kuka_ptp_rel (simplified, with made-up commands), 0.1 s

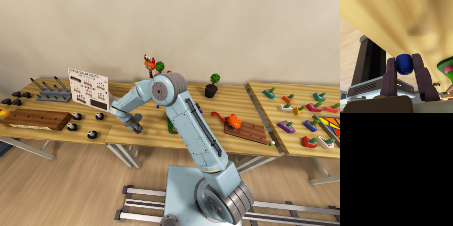R joints -39 51 31 91 -50 77 -11, 348 425 76, -9 -29 -95, 94 -34 1, 22. Torso joints 511. Base. Camera 16 192 693, 63 6 -78, 10 -100 0

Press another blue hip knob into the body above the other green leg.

PTP_REL {A1 2.68, A2 -1.85, A3 1.29, A4 3.34, A5 -1.92, A6 -0.85, A7 -2.97}
GRIP(12.3)
